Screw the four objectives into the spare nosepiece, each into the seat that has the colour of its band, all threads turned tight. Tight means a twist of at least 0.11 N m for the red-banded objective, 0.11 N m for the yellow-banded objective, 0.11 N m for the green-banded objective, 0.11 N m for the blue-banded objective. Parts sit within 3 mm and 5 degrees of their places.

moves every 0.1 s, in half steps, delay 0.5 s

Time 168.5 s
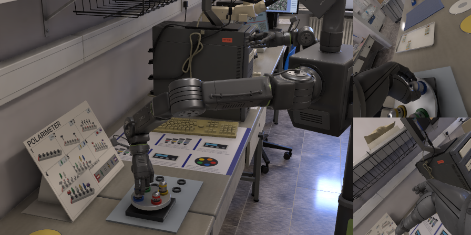C521 R579599722411515458458506591081t513490603i518589604m503590605r489590602l476588586e667655706 L470692589496598519479481596020t514477604i520444605m505444605r491466554l482467549e508604557

L501498502501650502500
L501498502501650502500r500500498l500499498
L502498503501650502500
L504498502500648500500
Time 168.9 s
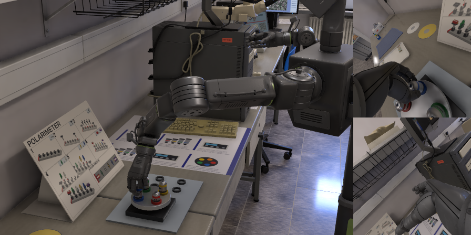C521 R579599722411515458458506591081t513490603i518589604m503590605r489590602l476588586e667655706 L470692589510598516552481583019t513476604i520444605m505444605r491466552l482466547e510601550

L504498502502642499500r500499498l500499499
L504498502502634499500
L504498502503628500500e507510492
L504498502501624502500
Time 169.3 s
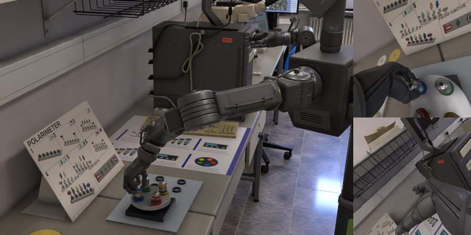C521 R579599721411516458458506591081t513490603i518589604m503590605r489590602l476588586e667655706 L470692589519598502597481513019t513476604i520444605m505443605r492466550l482466544e515605535

L504498499501626502500
L504498499500634500500m500516493r500499499
L506498501500644500500
L506498501500650497500
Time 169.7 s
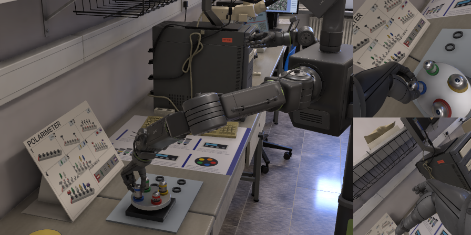C521 R578599722411516458458506591081t513490603i518589604m503590605r489590602l476588586e667655706 L470692589515598487575480437019t512475604i520444605m505443605r492465548l482465543e519605529

L507498500500652497500e468524577
L506498498500652500500
L506498498500652500500e471508587
L505498496498652501500t505473488r500499500e470490593
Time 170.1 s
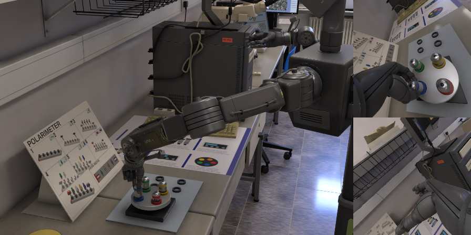C521 R579599722411516458458506591081t513490603i518589604m503590605r489590602l476588586e667655706 L470692589502598480512480403019t512475604i521444605m506443605r492465547l482465543e518608530

L505498496498650501500e471470595
L504496495498650501500e476456588
L502496496498636501500t506471488m499514494e485460569
L501496494498592501500
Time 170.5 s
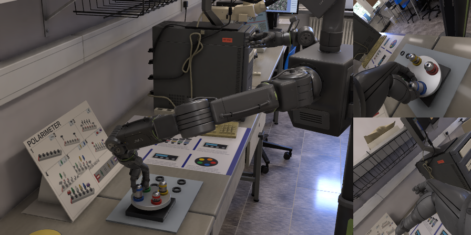C521 R578599722411516458458506591081t513490603i518589604m503590605r489590602l476588586e667655706 L470692589487598487432481429019t512476604i521445605m506443605r492464547l482465543e513613541

L502496496498546501500
hold
hold
hold
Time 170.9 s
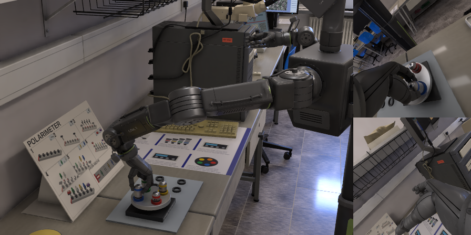C521 R579599722411516458458506591081t513490603i518589604m503590605r489590602l476588586e667655706 L470692589481598502402481506019t513477604i521445605m506444605r492464547l482465543e509609555

Lt503474490i497513496m499513495
L502496499500494500500t501488497i499506499m500506498
L502496499500482500500t500501500i501500500m500499500
L502498499501464502500i501499500
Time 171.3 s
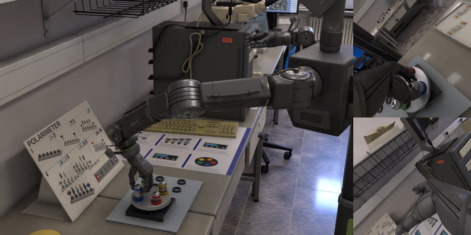C521 R579599722411515458458506591081t513490603i518589604m503590605r489590602l476588586e667655706 L470692589483598507408481535019t514477604i521445605m506444605r492464547l482465543e508606560

L502498499501428502500t501501500i500498500m500498500e500504487
L503498500501392502500t501501500i499498500m500498500
L501498502500368500500t501503500i500496500m500496500
L501500502500356500500t500505500i500496500m500496500r500501504l501502502e517510430
L500500500502354499500t499503500i500498500m500498500r500501503l500501502e523516415
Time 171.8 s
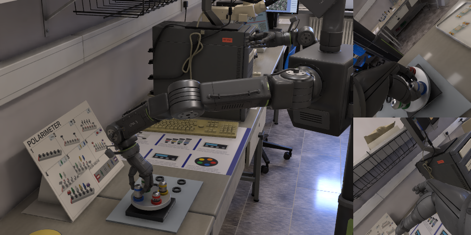C521 R579599722411515458458506591081t513490603i518589604m503590605r489590602l476588586e667655706 L470692589483598506407482531022t513478605i521444605m506444605r492464547l482465543e508606561

L500498500502354499500i499499500r500502506l500502505
L500496500503354500500r500500503l500501504
L498496501503354500500r500499503l500500502
L500496500503352500500r500500502l501500501
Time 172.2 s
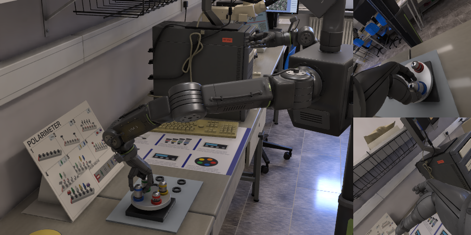C521 R579599722411515458458506591081t513490603i518589604m503590605r489590602l476588586e667655706 L470692589481598494406481472027t514480605i521441605m506440605r492464547l482465543e508607556

L500496500503354500500l501500501e531488439
L501496502503362500500
L501496502504370502500r500501501l500500502e522498463
L501496502504374502500e518512474
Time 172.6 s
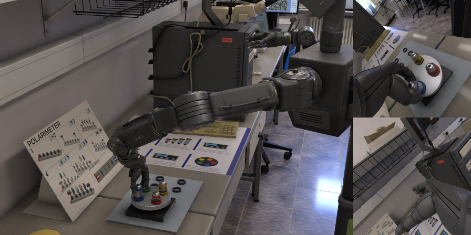C521 R579599722411515458458506591081t513490603i518589604m503590605r489590602l476588586e667655706 L470692589492598482459480411031t513483605i520439605m506439605r492465552l482467548e512608542

L501498502503372500500
L499498498501366502500r500500501
L498498497501360502500
L498496497500356503500m499501500
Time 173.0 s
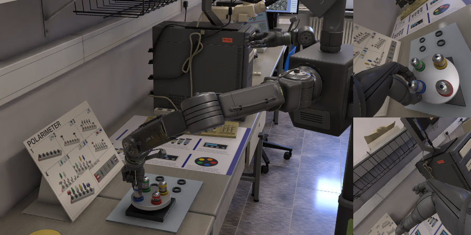C521 R579599722411515458458506591081t513490603i518589604m503590605r489590602l476588586e667655706 L470692588508598481538479410031t513483605i520439605m506439605r492465554l482467549e517605531

L499496498500354503500
L500498497498354501500e467508563
L500500497498352501500
L503500498497352500500e465494579
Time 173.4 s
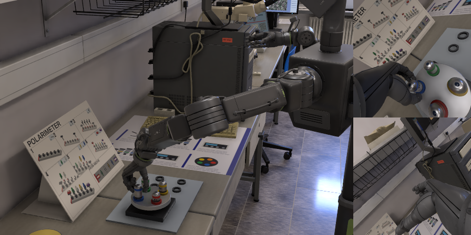C521 R579599722411515458458506591081t513490603i518589604m503590605r489590602l476588586e667655706 L470692589519598492589480460032t513483605i520439605m506438605r492466555l482467550e520607528

L506500498499352498500e463474591
L505498496499354498500e466468594
L503496498497354500500e473466591
L503494498497374500500
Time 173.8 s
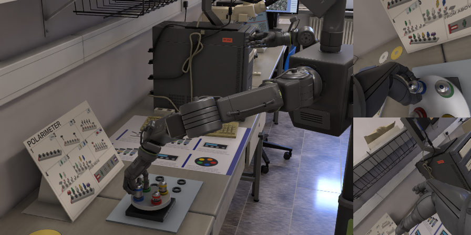C521 R579599722411516458458506591081t513490603i518589604m503590605r489590602l476588586e667655706 L470692589518598509589480540031t513483605i520439605m505439605r492466556l482467550e516609533

L503494500497418500500
hold
hold
hold
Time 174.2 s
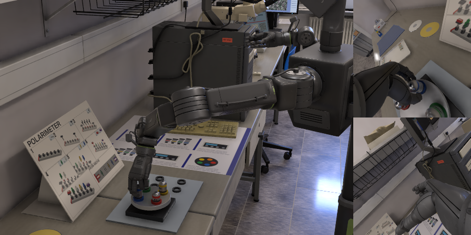C521 R579599722411516458458506591081t513490603i518589604m503590605r489590602l476588586e667655706 L470693589506598519529480594031t513483605i520439605m505439605r492466556l482467550e511607547

hold
Lt500497500i500503500m501503500
Lt500495500i500505500m501505500
L502500499500502500500t500495500i500505500m500505500
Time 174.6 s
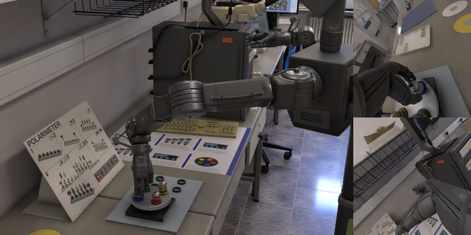C521 R579599722411515458458506591081t513490603i518589604m503590605r489590602l476588586e667655706 L470692589497598518484481597031t513483605i520439605m505439605r492466556l482467550e508605555

L502500499502506499500t500495500i500505500m500506500
L502498499502518499500t500495500i500501500m500500499
L502498499500534500500t500494499i500504499m500503499e501490494
L500498500501572502500t501482494i499510497m499509496r500500498l500500498
L499500498501608502500t502472488i498516495m499515494
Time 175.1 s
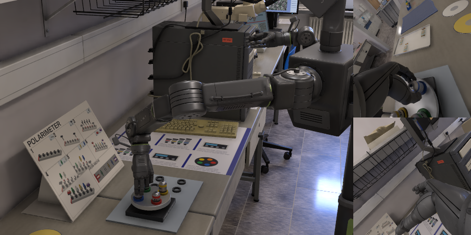C521 R579599722411515458458506591081t513490603i518589604m503590605r489590602l476588586e667655706 L470692589497598518484481597025t513480605i520442606m506442606r492466556l482467550e508605555

L499498498501636502500t503470486i497517494m499516493r500500497l501500498e511484449
L500500500500646500500t503470486i497518494m500517493l501500498e520500430
Re502498503 L501500502500650500500r500500498e529518415
L501498502500650500500i498517494r500500498l500500498
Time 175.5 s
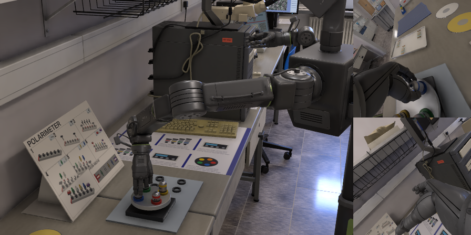C521 R579599722411515458458506591081t513490603i518589604m503590605r489590602l476588586e667655706 L470692589500598519496481598022t513477605i520443606m505443605r492466556l482467550e509605555

L502498503501650502500r500500498l500500498e540522414
L502498503503650500500
L502498503503650500500t502470487r500500498l500500498
L504498502503648500500
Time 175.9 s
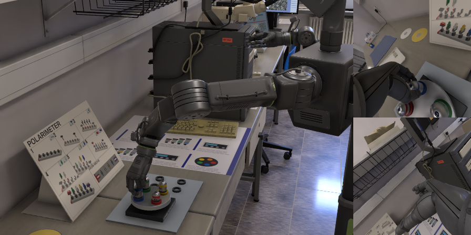C521 R579599722411515458458506591081t513490603i518589604m503590605r489590602l476588586e667655706 L470692589513598514565481574019t514476604i520444605m504444605r492466553l483467548e510602547

L505498504501640502500
L506498501501632502500r499499498l500499499
L506498501500628500500
L506498501502628499500
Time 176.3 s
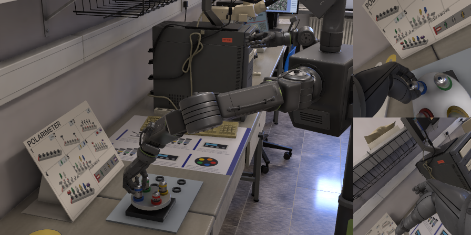C521 R578599721411516458458506591081t513490603i518589604m503590605r489590602l476588586e667655706 L470692589519598499598481497019t514476604i520444605m505444605r492466551l482467546e516606533

L506498501502632499500
L506498501502638499500
L506498498502644499500t502470487r500499499l500499499
L506500498500648497500e470528573
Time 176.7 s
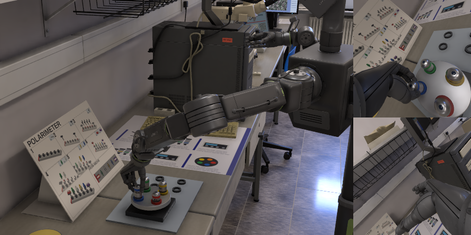C521 R578599722411516458458506591081t513490603i518589604m503590605r489590602l476588586e667655707 L470692589512598485565481426019t513476604i520444605m505444606r492466548l482466544e519606528

L506500498499650498500e465518587
L506500498499650498500
L506500495500650500500e470498590
L507500492498650501500e472482589
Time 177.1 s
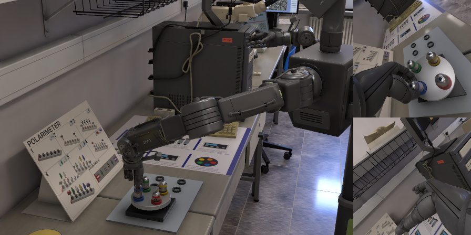C521 R579599722411516458458506591081t513490603i518589604m503590605r489590602l476588586e667655707 L470692589498598481495480402019t513476604i520444605m505444606r491465548l482466544e517609532

L506498491498634501500t493470486i499518493m500513493r500499500e478468580
L504498489497590500500t488470486m501511494e488474554
L500498490497544500500t484471486
Lt482473487i498518494m502511494
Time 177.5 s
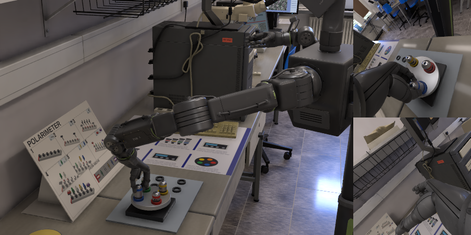C521 R578599722411516458458506591081t513490603i518589604m503590605r489590602l476588586e667655706 L469692590485598489422481441018t518476604i519444605m504446605r491465547l482465543e512613544

Lt481473487i498516495
hold
Lt488476489i498514495m501512494
Lt493490497i499506498m501505498
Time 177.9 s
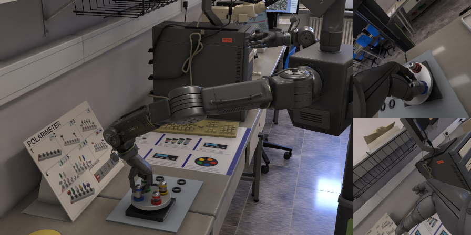C521 R579599722411515458458506591081t513490603i518589604m503590605r489590602l476588586e667655706 L470692590482598502402482503013t526473603i520445605m503448604r491464547l482465543e509609556

Lt500501500i500499500m500499500
L499498496497500502500
L500498497498498501500t500502500i500498500m500498500
L500486500498476501500t500503500i500497500
L501468502498446501500t499505500i500495500m500496500
L501448502500414500500t494511501i499490500m501490500r500500503l500501501
